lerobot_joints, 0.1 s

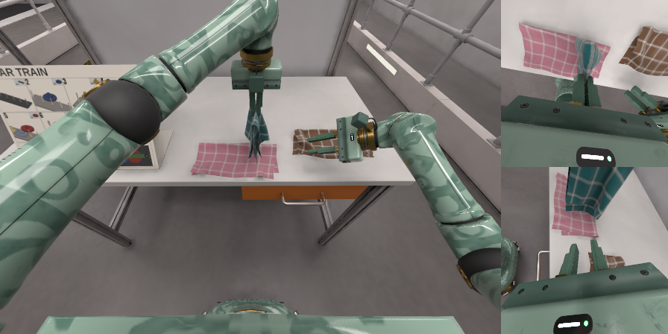R joints 34 38 -17 103 109 -84 -57, 531 -179 951, 32 78 -54, 86 0 51, 24. L joints 93 -6 -62 48 117 -136 100, 583 -14 1033, 0 -1 -100, -1 -100 1, 3. Torso joints 303. Base. Head 0 52. Camera 155 0 1331, 62 0 -79, 0 -100 0
{"right_j1.pos": 33.8, "right_j2.pos": 38.2, "right_j3.pos": -16.8, "right_j4.pos": 103.0, "right_j5.pos": 108.8, "right_j6.pos": -83.5, "right_j7.pos": -56.5, "right_grip.pos": 22, "left_j1.pos": 93.2, "left_j2.pos": -6.1, "left_j3.pos": -61.6, "left_j4.pos": 48.4, "left_j5.pos": 117.3, "left_j6.pos": -135.9, "left_j7.pos": 100.2, "left_grip.pos": 3, "t1.pos": 302.6, "forward.pos": 0.0, "left.pos": 0.0, "turn_left.pos": 0.0, "pan.pos": 0.0, "tilt.pos": 51.9}

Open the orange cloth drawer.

{"right_j1.pos": 33.8, "right_j2.pos": 38.2, "right_j3.pos": -16.8, "right_j4.pos": 103.0, "right_j5.pos": 108.8, "right_j6.pos": -83.5, "right_j7.pos": -56.5, "right_grip.pos": 22, "left_j1.pos": 93.2, "left_j2.pos": -6.1, "left_j3.pos": -61.6, "left_j4.pos": 48.4, "left_j5.pos": 117.4, "left_j6.pos": -136.0, "left_j7.pos": 100.2, "left_grip.pos": 5, "t1.pos": 302.6, "forward.pos": -0.1, "left.pos": 0.1, "turn_left.pos": 0.0, "pan.pos": 0.0, "tilt.pos": 51.9}
